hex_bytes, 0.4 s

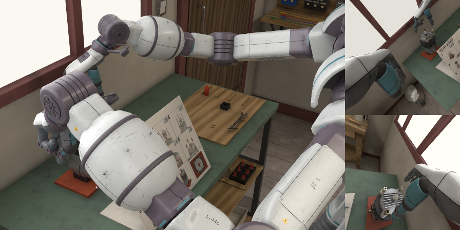R -275 721 1287, -5 100 -3, -89 -6 -46, 78, tips 22 -9 153, 22 125 154, 9 54 93. L -245 637 852, 0 100 0, 67 0 -74, 0, tips 29 -55 100, 26 -61 154, 8 -55 93. Base. Camera 1038, 2 51 86, 100 -3 0

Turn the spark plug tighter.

8007FF80D80080877250A7FA82F8098017DC807800800800800800800800800800FFF800800800800800800800800800800800800
